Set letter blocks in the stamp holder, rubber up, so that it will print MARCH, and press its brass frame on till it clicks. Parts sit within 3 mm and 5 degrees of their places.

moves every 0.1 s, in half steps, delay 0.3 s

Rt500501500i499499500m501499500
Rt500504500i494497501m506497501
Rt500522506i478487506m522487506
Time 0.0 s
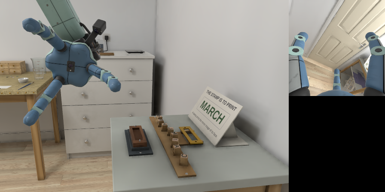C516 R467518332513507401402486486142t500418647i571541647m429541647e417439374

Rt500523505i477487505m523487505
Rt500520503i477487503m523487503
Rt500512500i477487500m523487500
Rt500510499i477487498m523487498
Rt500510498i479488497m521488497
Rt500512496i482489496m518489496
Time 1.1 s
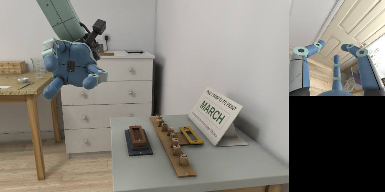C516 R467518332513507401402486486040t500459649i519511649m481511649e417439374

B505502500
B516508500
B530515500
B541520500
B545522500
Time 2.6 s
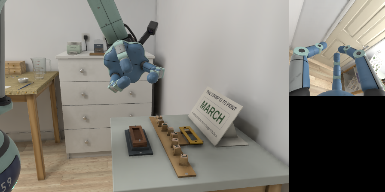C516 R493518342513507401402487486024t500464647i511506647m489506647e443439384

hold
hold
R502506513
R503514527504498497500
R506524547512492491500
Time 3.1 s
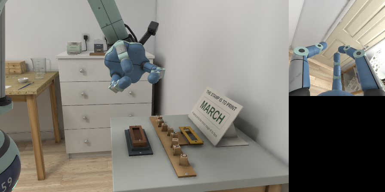C516 R493518343513507401402486486024t500464647i511506647m489506647e444439384

R506530563520484484500
R506532567528480479500
R505532566531480476500
R506532565534480475500
R507532566538480477500
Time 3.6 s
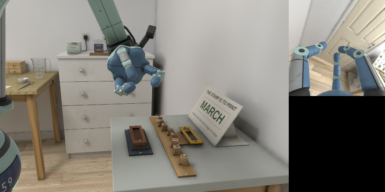C516 R495523352520514403402494480024t500464647i511506647m489506647e443440388

R506532565539482478500
R506534565539484478500
R508532564540484481500
R508534564542484482500
R506532563544486483500
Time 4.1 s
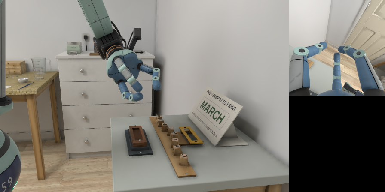C516 R497532371542536417410526465024t500464647i511506647m489506647e436436391

R506532563544488486500
R508532564543488487500
R508534564543488487500
R507536566542490491500
R507534566535492494500
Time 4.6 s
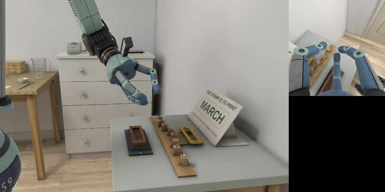C516 R500542389560554441421554470024t500464647i510506647m490506647e432434391

R508526552521494495500
R506518535510496499500
R502508517
hold
R501500498
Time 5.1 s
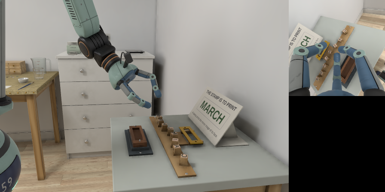C516 R502550406568564464428567483024t500464647i510506647m490506647e433435394

R501500498
R502500501503502499500
R510504503508508498500
R519510506519516499500
R526514507539534499500
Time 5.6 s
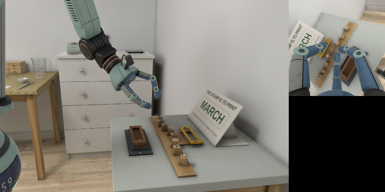C516 R503552409569564466428568484024t500464647i510506647m490506647e434436395

R530514507560552499500
R530514507566564500500
R527512508564568501500
R527514508561572501500
R527514508557574504500
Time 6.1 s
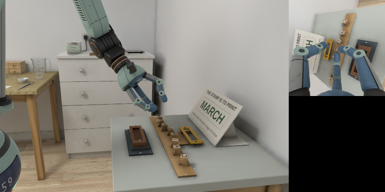C516 R507554410563571468429569514024t500464647i510506647m490506647e436437394

R527512508554578505500
R528512506551580507500
R528514506547580510500
R527516508543584510500
R525518509538584514500
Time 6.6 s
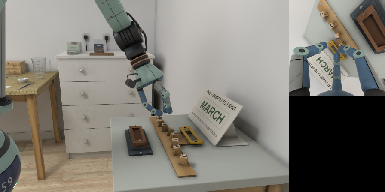C516 R515559413542588478473535590024t500464647i510506647m490506647e441439391

R526518507535586515500
R526520507530588516500
R524522506526586519500
R522528505521584520500
R522532505514576519500
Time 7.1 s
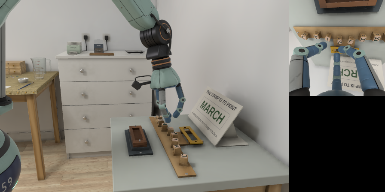C516 R522563415520597490548499588024t500464647i510506647m490506647e450446390

R515532506509546512500
R508528502504518505500
R502516501
hold
hold
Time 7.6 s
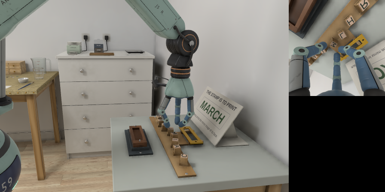C516 R527571416500600500593500536024t500464647i510506647m490506647e462456391

hold
R501506498
R502512496
R503520495500502500500
R504526497
R503524499
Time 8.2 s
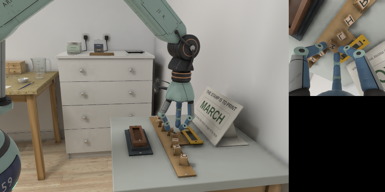C516 R528574416500600500594500535024t500464647i510506647m490506647e463458391

R500518500
hold
hold
hold
Rt500505500i496497500m504497500
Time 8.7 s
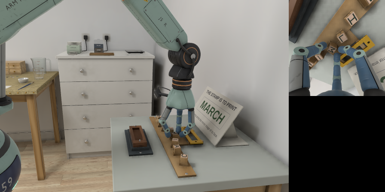C516 R528579416500600500594500534024t500464647i510506647m490506647e465461391

hold
Rt500505500i495497500m505497500
Rt500506500i495497500m505497500
Rt500506500
Rt500502499i497499498m503499498
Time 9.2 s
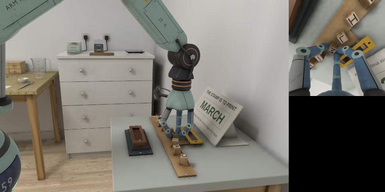C516 R528580416500600500594500534018t500468647i508505647m492505647e465461391

Rt500506497i491495493m509495493
Rt500512495i484491489m516491489
Rt500515494i481489486m519489486
Rt500514495m518490487
Ri482490487
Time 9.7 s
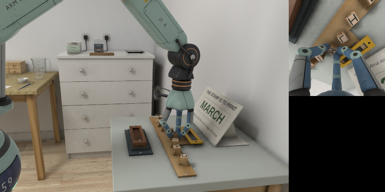C516 R528579416500600500594500534012t500471647i506503647m494503647e465461391

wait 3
R501494498
R500484500
R498468499
R492448498499502502500
R471446491500508500500
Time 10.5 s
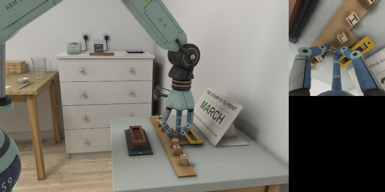C516 R528579416500600500594500534010t500472646i505502646m495502646e465461391

R439464478500514500500
R418482471500516500500
R412490470499518502500
R415500472499518502500
R425510475499514502500
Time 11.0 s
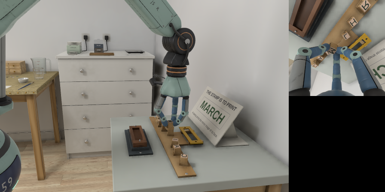C516 R521568414501600500596499529010t500472646i505502646m495502646e457451388

R449518481499508502500
R474522490
R490518497
hold
R500502500
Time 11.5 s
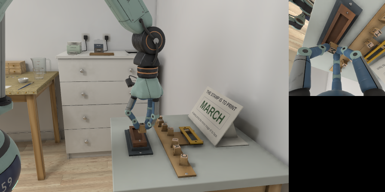C516 R501569407501600500599499515010t500472646i505502646m495502646e447441384

hold
hold
R500502500
R499506497
R499508497501502503500
R499510497
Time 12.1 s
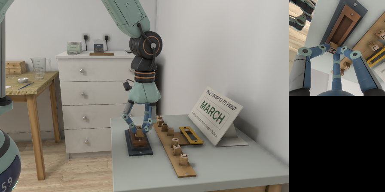C516 R500572407500600500599500515010t500472646i505502646m495502646e448442384

R501510498
R501510498
R502510496
R500510496
R500508496
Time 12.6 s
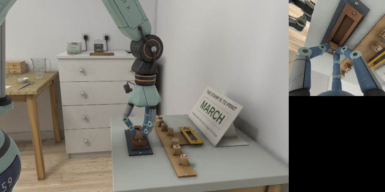C516 R499574406499600500599501514010t500472646i505502646m495502646e449443385

hold
R500500500
hold
hold
Rt500492500i503503500m497503500
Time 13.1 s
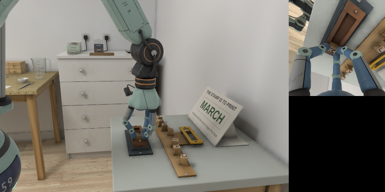C516 R500576405499600500599501514010t500472646i505502646m495502646e450444385

Rt500493499
Rt500494499i504503500m496503500
Rt500494500
Rt500498501
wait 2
Rt500501500
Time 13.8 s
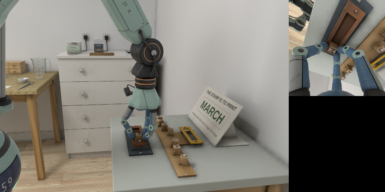C516 R500576405499600500599501514020t500465645i509505646m491505646e450444385

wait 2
R502488501
R505474498
R525464491
R548464483500498500500
R572482473
R587504466498498499500
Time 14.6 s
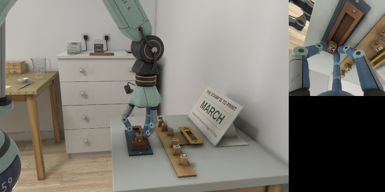C516 R500574405499600500599501515023t500464646i510505646m490505646e449443384

R588518464499498497500
R577522467501498498500
R556518476
R533512486
R515506494
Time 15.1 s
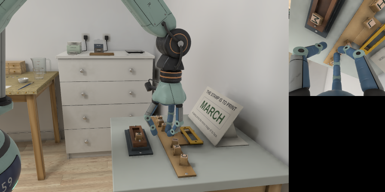C516 R519570397499600500599501516023t500464646i510505646m490505646e456449381

hold
hold
hold
R500506500
R500512500
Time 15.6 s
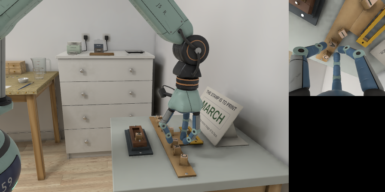C516 R527573394500600500599500517023t500464646i510505646m490505646e462454380

R500520500498502499500
R500526500
R499524502
R500516500
R500508500
hold
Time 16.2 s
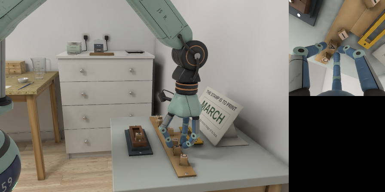C516 R527577394500600500599500516023t500464646i510505646m490505646e463456381

hold
hold
Rt500504500i496498500m504498500
hold
Rt500504500i496498500
Rt500504500i496498500m504498500
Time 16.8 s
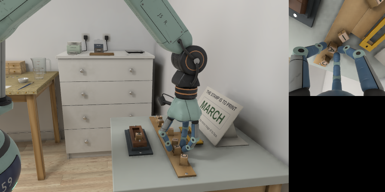C516 R527579394500600500599500516023t500464646i510505646m490505646e464457381

Rt500504500
R500498500t500504501
R500488500t500502500i494497497m505497497
R497476501t500507497i488493492m512493492
R491454504t500513494i482490487m518490487
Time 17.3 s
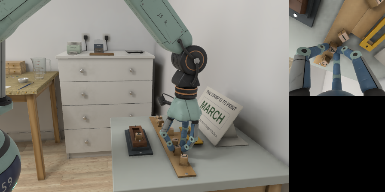C516 R527579394500600500599500516014t500470646i507503648m493503648e464457381

R480440512i481490487m519490487
R452452529t500513495i481490487
R426478544
R416492550
R416496550502502501500
